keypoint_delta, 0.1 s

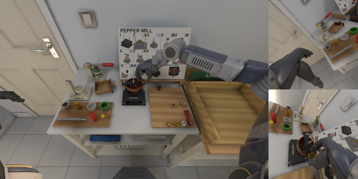R 49 423 438, 0 100 -1, -81 1 59, 26, tips 14 26 124, 23 67 126, 6 67 125, -10 40 65, -22 40 57. L -477 383 218, 0 100 0, 0 0 -100, 96, tips 15 12 123, 21 -106 124, 4 -106 125, -13 -107 122, -28 -104 102. Base. Head 0 49. Camera 580, 0 75 66, 100 0 0

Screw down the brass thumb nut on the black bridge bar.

R500501499513499518489499487i500499500m500500500r500501501l501500502 L500500500500500500500500500 E501500
